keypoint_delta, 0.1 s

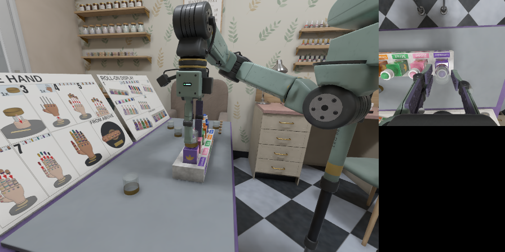R 7 136 404, 0 100 0, -26 0 -97, 42. Base. Camera 263, 0 28 96, 100 -1 0

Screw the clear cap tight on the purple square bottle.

R500500500472500500530500499 B500500500
